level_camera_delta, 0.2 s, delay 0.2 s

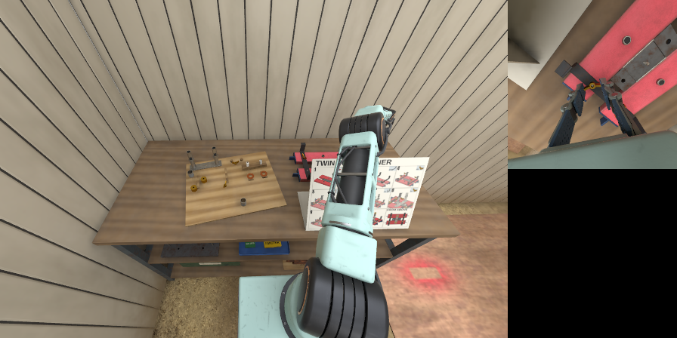R 486 668 613, 0 100 0, -86 0 50, 35. Base. Head -2 48. Camera 728, 0 75 66, 100 0 0

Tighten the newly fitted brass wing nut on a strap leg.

R500500500500500500515 B500500500
